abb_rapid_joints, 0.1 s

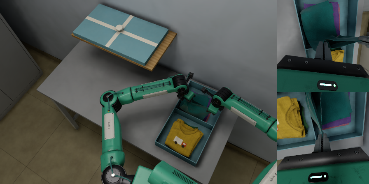R joints 107 27 -108 93 104 -68 -18, 631 -65 173, 10 16 -98, 98 -17 7, 2. L joints 86 30 -80 92 86 -80 -143, 656 66 170, 16 -27 -95, -43 -88 18, 2. Torso joints 583. Base. Camera -51 -1 1452, 44 24 -86, 36 -93 -8
T_ROB_R: MoveAbsJ [107.2,26.9,-108.4,93.5,103.8,-67.8,-17.6], vmax, fine, tool0;
T_ROB_R: g_MoveTo 2.2;
T_ROB_L: MoveAbsJ [85.6,30.2,-79.7,92.2,85.8,-79.8,-143.3], vmax, fine, tool0;
T_ROB_L: g_MoveTo 2.3;
Set_torso [583.3];
Set_base [0.0,0.0,0.0];

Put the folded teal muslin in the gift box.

T_ROB_R: MoveAbsJ [106.1,25.4,-108.8,89.6,105.2,-68.2,-21.5], vmax, fine, tool0;
T_ROB_R: g_MoveTo 0.0;
T_ROB_L: MoveAbsJ [86.0,28.9,-81.1,89.1,85.4,-79.4,-144.6], vmax, fine, tool0;
T_ROB_L: g_MoveTo 0.0;
Set_base [0.0,-0.1,0.0];
